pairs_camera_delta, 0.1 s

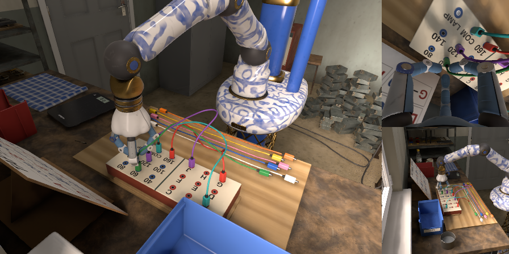R -139 75 622, -3 82 58, 93 24 -29, 17, tips 0 -16 132, 15 8 133, -14 9 132. Base. Camera 521, 3 -82 -58

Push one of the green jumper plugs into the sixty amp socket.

position x=-9 y=-28 z=-14 grip=+2 thumb thumb_x=+0 thumb_y=+0 thumb_z=+0 index index_x=+1 index_y=+2 index_z=+0 middle middle_x=+0 middle_y=+0 middle_z=+0 | base forward=+0 left=+0 turn_left=+0.0
